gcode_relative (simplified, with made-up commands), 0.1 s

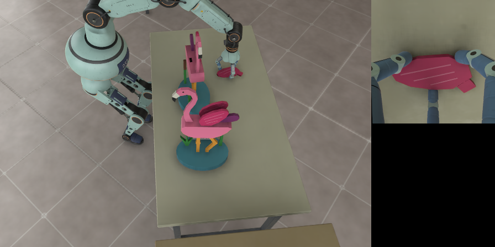R 600 74 15, -1 0 -100, 100 -3 -1, 73, tips 0 -43 146, 39 21 146, -40 23 146. Base. Camera 695 -1052 1201, -16 52 -84, 96 27 -1

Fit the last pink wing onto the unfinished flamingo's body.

G91 G1 X0.0 Y0.0 Z3.1 A0.0 B0.0 C0.0 S56.8
